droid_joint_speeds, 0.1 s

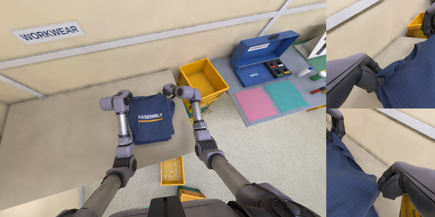R joints 22 -1 76 -155 63 156, 595 -68 123, 1 19 -98, 92 39 9, 0, tips 12 52 119, 21 57 125, 5 56 125, -11 51 122, -29 52 109. L joints 17 -7 95 6 -74 -6, 572 183 138, 1 -14 -99, -99 15 -3, 0, tips 15 -47 121, 21 -59 125, 5 -57 125, -11 -52 122, -29 -53 110. Torso joints 627. Base. Camera 216 -6 834, 36 -4 -93, -11 -99 0

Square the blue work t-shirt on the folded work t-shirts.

[0.00, 0.00, 0.00, 0.00, 0.00, 0.00, 1.00, 0.000, 0.000, 0.000, 0.000, 0.000, 0.000, 0.000, 0.000, 0.000, 0.000, 0.000, 0.000, 0.000, 0.000, 0.000, 0.05, -0.11, -0.05, 0.01, -0.02, -0.07, 1.00, 0.000, 0.000, 0.000, 0.000, 0.000, 0.000, 0.000, 0.000, 0.000, 0.000, 0.000, 0.000, 0.000, 0.000, 0.000, 0.000, 0.000, 0.000, 0.00]
